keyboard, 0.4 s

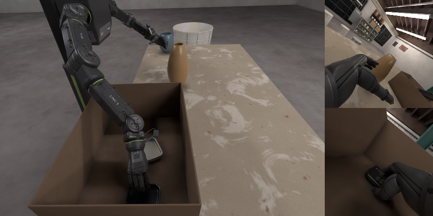R -73 551 296, 13 93 -35, 14 -37 -92, 18, tips 13 25 103, 17 56 105, 3 55 105, -10 54 103, -23 56 92. L -40 357 1129, -18 9 -98, -98 -1 18, 81, tips 13 10 103, 18 -89 104, 3 -89 105, -11 -90 102, -24 -88 86. Camera 572, -2 62 79, 100 4 0

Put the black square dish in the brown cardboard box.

R> a1 r13 z15 thumb 0 -5 0 middle 0 1 0 ring -1 2 0 little 0 2 0
